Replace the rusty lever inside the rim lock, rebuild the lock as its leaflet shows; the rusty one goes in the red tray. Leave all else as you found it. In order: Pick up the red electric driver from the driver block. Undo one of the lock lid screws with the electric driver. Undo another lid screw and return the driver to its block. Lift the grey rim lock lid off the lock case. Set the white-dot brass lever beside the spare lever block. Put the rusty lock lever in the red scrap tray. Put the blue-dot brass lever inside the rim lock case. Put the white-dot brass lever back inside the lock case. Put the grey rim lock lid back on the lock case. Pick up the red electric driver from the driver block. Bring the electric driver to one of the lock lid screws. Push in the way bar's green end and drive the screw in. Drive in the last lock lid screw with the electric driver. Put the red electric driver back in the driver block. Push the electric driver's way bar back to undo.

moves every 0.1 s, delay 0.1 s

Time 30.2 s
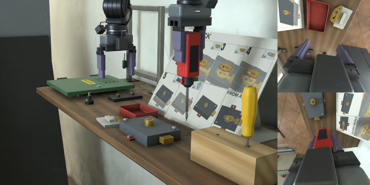C514 R534538484501600500584499554046e538431418 L483564563500600500414500450094e428449584

R526488456e505486456
R522493462
R515497472
R510500483
R505500493
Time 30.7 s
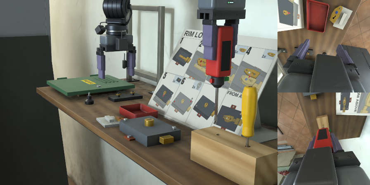C514 R545534463500600500584500554046e539427400 L483564563500600500414500450094e428448584

R502500498
hold
R500499500
R500500500
R499505499
R498511498
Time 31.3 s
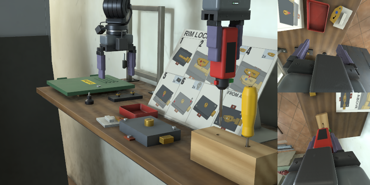C514 R546535462500600500584500554046e539428400 L483563563500600500414500450094e428448584

R499513498
R500513500
R500518500
R500524500
R500526500e499513509
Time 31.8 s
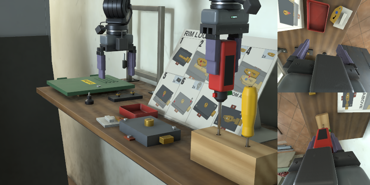C514 R545544462500600500584500554046e539434402 L483563563500600500414500450094e428448584

R500524500
R500518500
R500512500500500500530
R501505500
hold
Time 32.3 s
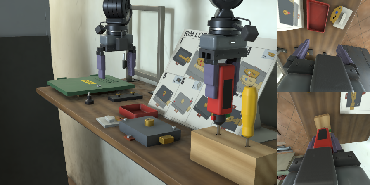C514 R545555462500600500584500554046e538439405 L483564563500600500414500450094e428448584

hold
R499500500
hold
hold
hold
R500491500
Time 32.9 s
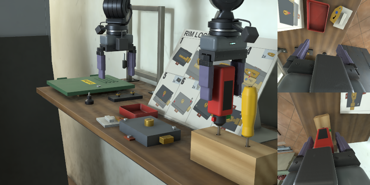C514 R545555462500600500584500554076e538439405 L483564563500600500414500450094e428448584

R500479500500502500500
R500464500500504500500
R498453501500505500500e502473488
R493446505500507500500e502470491
R486448508500508501468e500472495
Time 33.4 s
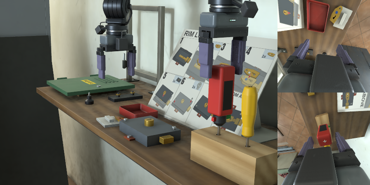C514 R545537462501600500588499548076e539427399 L483564563500600500414500450094e428449584

R472467516500509501500
R460491524499509501500
R456517527499507500500
R460533528500506500500
R465539530500505501500
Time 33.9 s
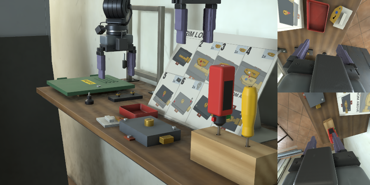C514 R526530474500600500594500534044e538430412 L483564563500600500414500450094e428448584

R470540533500505500500e490530543
R475541537501506500500e486528545
R479541539501506500500
R484541541500505500500
R487543541500505500500
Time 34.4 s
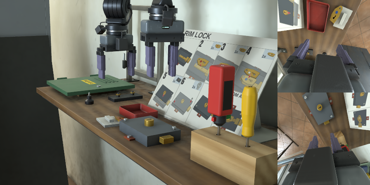C514 R512553493500600500597500524044e529447436 L483564563500600500414500450094e428448584

R490546536501506500500
R493548528501506499500
R496544517500504499500
R498537509500503500500
R501528503
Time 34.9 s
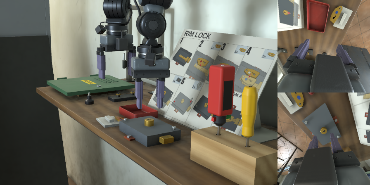C514 R507578509499600499599501514044e512464452 L483564563500600500414500450094e428448584

R501519500e489509505
R501511500501500499500
R501507500501500499460
R501504499500500500460
R500501500500500500460
